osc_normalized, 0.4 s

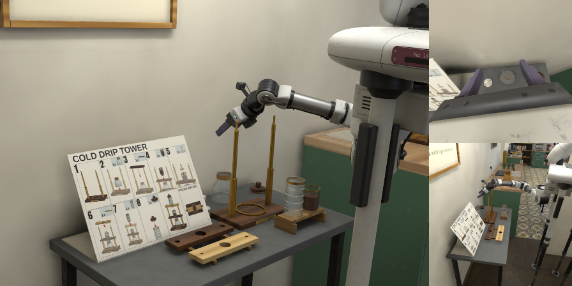R 868 5 277, 74 12 -66, 28 -95 14, 80. Base. Camera -624 1026 679, 81 -53 -24, -53 -84 5

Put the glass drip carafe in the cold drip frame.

[0.022, -0.108, -0.435, 0.166, -0.059, -0.367, -0.45, 0.000, 0.000, 0.000]
